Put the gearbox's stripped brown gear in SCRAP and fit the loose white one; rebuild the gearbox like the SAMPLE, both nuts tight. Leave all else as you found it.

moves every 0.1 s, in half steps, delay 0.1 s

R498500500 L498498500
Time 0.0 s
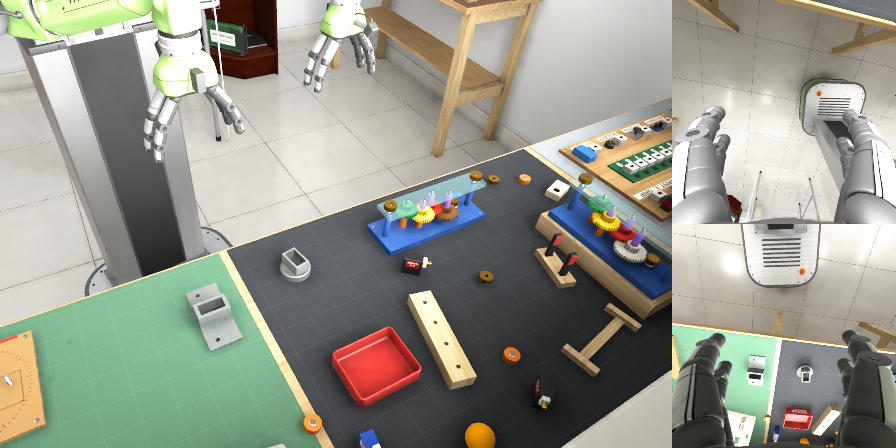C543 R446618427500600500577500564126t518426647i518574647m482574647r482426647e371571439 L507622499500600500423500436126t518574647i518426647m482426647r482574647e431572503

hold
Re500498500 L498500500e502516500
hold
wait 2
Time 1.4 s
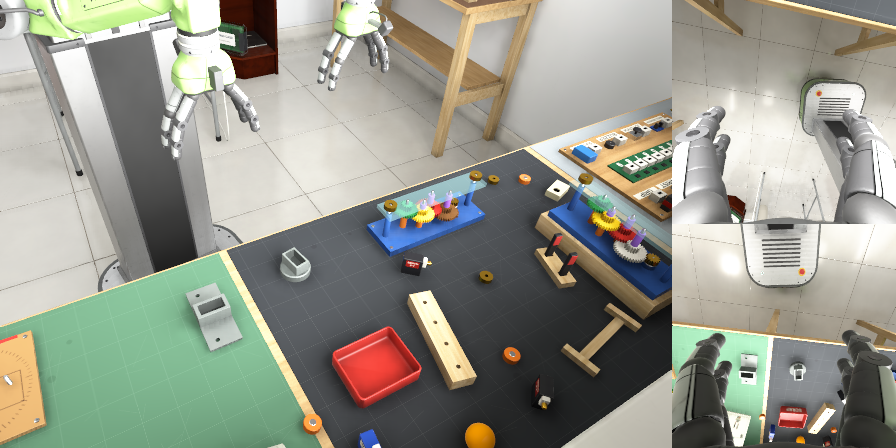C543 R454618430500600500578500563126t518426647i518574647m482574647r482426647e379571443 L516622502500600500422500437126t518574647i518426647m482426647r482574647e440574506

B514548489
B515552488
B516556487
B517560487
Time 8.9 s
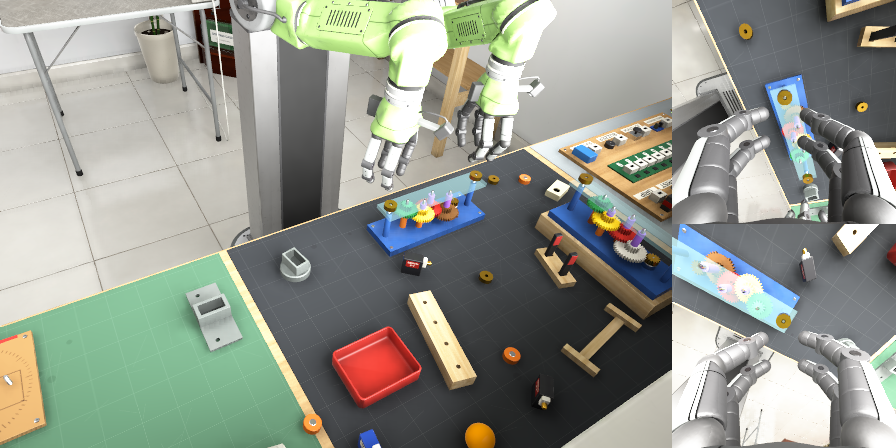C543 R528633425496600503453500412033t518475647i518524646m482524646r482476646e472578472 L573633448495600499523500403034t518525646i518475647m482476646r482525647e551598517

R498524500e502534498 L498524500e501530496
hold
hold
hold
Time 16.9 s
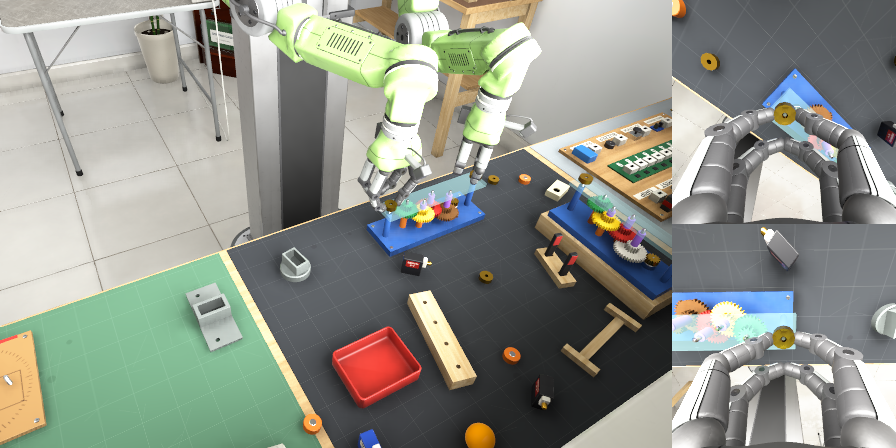C543 R529647427497600504418500443017t518484645i518517646m482505641r482495641e471579472 L573646450495600501475500403018t518517646i518483645m482495641r482505641e550607518

R493498485500382500500t500520491i500471485m500485492r500516491e502520498 L505498485500382500500t500480491i500527487m500515492r500485492
R497498482500382500500e502520498 L510498486500382500500t500481492i500525489m500514494r500487494
R501498484498380500500t500518492i500473487m500486493r500515492e504524497 L512498490500382500500t501482492i500524489m500513494r500488494
R505498485498380500500t500519491i500472486m500485492 L515498493500382500500t501483493i500523490m500512494r500488495
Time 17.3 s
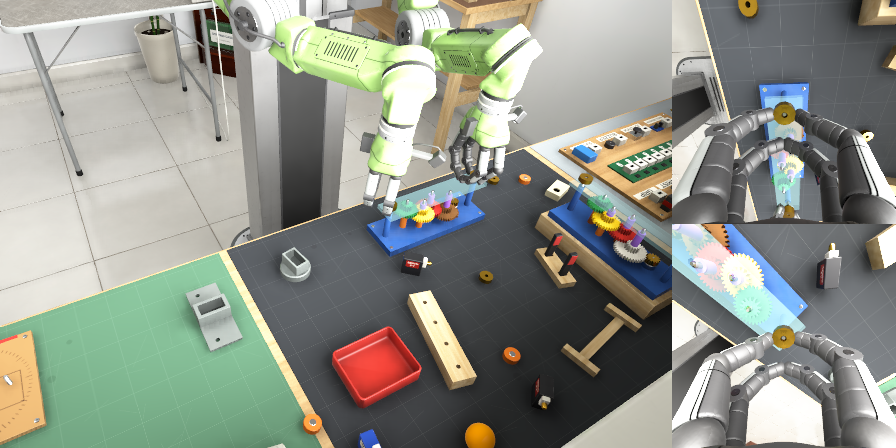C543 R527647423495600500496500400017t518483645i518517645m482505641r482495641e471586472 L574646446496600497563500422018t518517646i518483646m482495642r482506642e551604518

R510498486500380500500 L515500495500380500500i500522491m500511495r500489495
R512498490500382500500 L516500501500380500500t500484493i500521491m500510495r500490495
R515498493500380500500 L517498505500380500500t500485494i500520492m500509496r500491496
R518498497500380500500 L516500509500382500500i500519492m500508496r500492496
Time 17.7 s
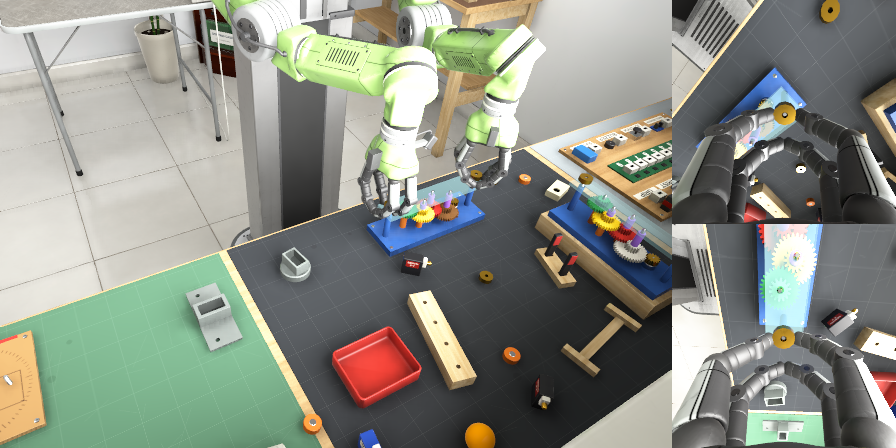C543 R528647419496600496566500425018t518483645i518517646m482505641r482495642e472589471 L577646444499600495599500488019t518518646i518483646m482495642r482506642e551602518

R518498501500380500500 L514500512500382502500t501486495i499518493m500507497r500493497
R517498505500380500500 L513500514500380502500
R516498509500382500500 L511498516500382500500t501487495i499517494m500506497r500494497e500490502
R515498514500380500500 L507498517500384500500i499516494m500505497e498490502
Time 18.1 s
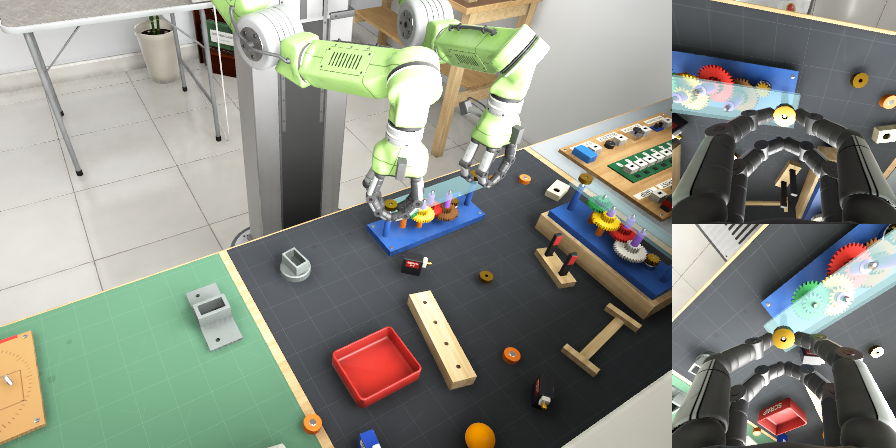C543 R532646417500600494600500503018t518483645i518517646m482505641r482495642e473592470 L581646446502600496572501569019t518518646i518483646m482494643r482506643e551599519

R513498516500380502500 L503498520500384500500t500488496i499515495m500504498r500496498e499486504
R509498519500380502500 L499498520500384500500t500489496i499514495e499484504
R506498521500380500500 L495500519500382500500i499514495m500504499r500497499e499484504
R500498522500382500500e502518500 L491500518500382500500t500490496i499514495m500503499r500497499e499480504
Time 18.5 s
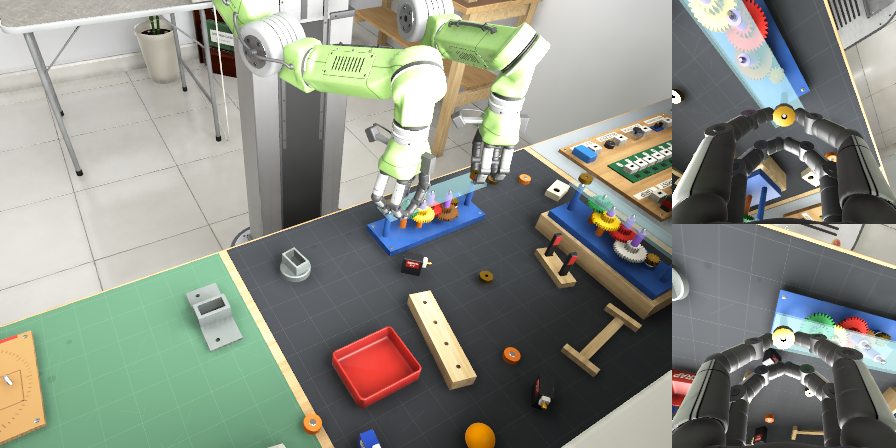C543 R536646419504600496561501579018t518483645i518517646m482505641r482495642e474595470 L582646449504600500493500600019t518517646i518482646m482494643r482506642e550596520

R496498521500382502500t501520491i499472486m500484491r500516491e502518500 L489498516502384500500i499513495m500502499r500498499e499480504
R491500520500380502500 L486498515502384500500t500491497i499512496r500499499e498482502
R489498518500380502500 L484500511500384500500t500492497i499512496m500501499
R485498517500380502500i499472486 L481500507500382500500i499512496
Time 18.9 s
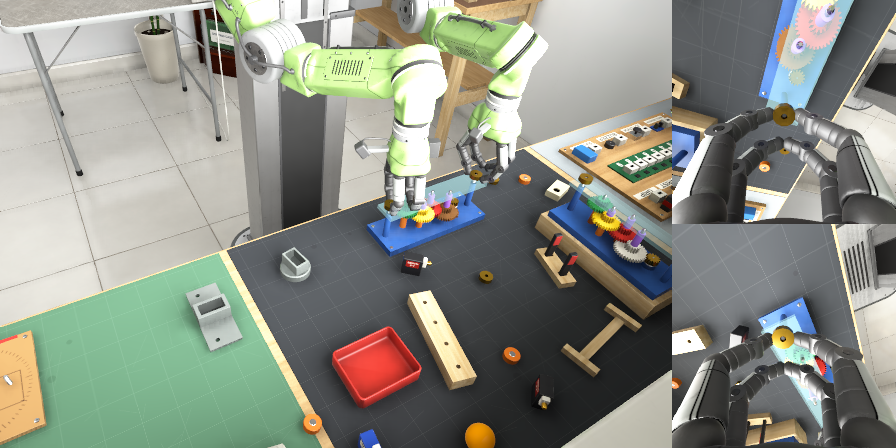C543 R537646424506600501479501598018t518483645i518517646m482505641r482495641e474598470 L580646453502600504419500559019t518517646i518482646m482494643r482507643e550592521

R482498513500380502500i499473487m500485492r500515492 L480498503500382500500i499512496
R479498510500382500500t500510497i499487495m500493497r500508497 L482498499500382500500t500496499i500506498m500501500r500499500
R479498506500382500500t499500500i500500501m500499500r500501500 L481498495500384500500t500501500i500500501m500501500r500501500
R484498501498412500500t500499500i500501500m500501500r500499500 L487498496500414500500i500499500m500499500e500490498
